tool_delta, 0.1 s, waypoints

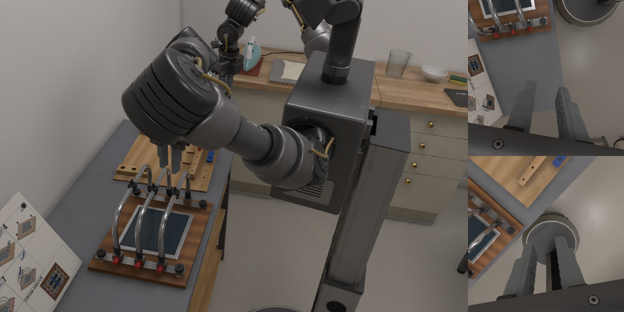R 14 640 1284, -3 100 3, 68 0 74, 24. L -106 567 748, 0 100 0, 84 0 -54, 24. Base. Camera 1054, 4 58 81, 100 -7 0

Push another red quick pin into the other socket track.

R516493531500503504500 L501501499499500499500 B500500500
